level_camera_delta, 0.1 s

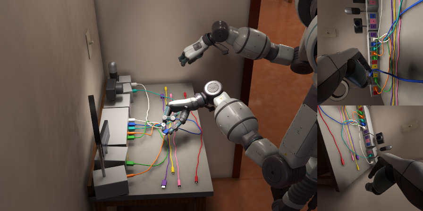R 114 934 1734, -27 80 53, -89 0 -46, 8, tips 21 38 153, 24 78 155, 8 54 93. L 3 990 1249, -48 53 -71, 87 14 -48, 3, tips 18 -42 153, 24 -75 155, 9 -55 79. Base. Camera 1084, -2 57 82, 100 4 0

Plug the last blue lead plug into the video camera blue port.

R500501500500500500499t500500500i500500500m500500500 L479496549501520500497t502486496i502514495m500500500 B500500500
